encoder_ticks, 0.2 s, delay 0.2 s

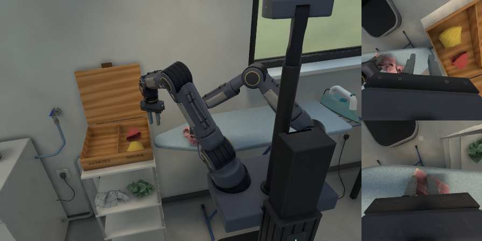R joints -54 65 -6 78 -9 54 72, 380 193 899, 0 0 -100, 25 97 0, 24. L joints 12 14 -12 90 -17 68 -52, 420 421 1053, 0 0 -100, 57 82 0, 30. Torso joints 540. Base. Camera -699 456 1745, 84 -13 -53, -19 -98 -7
1439,2788,1984,2930,1941,2657,2863,24,2184,2211,1915,3076,1858,2826,1451,30,540,0,0,2048

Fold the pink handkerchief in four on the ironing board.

1438,2792,1984,2931,1941,2652,2865,24,2184,2211,1915,3076,1858,2826,1451,30,540,0,0,2048
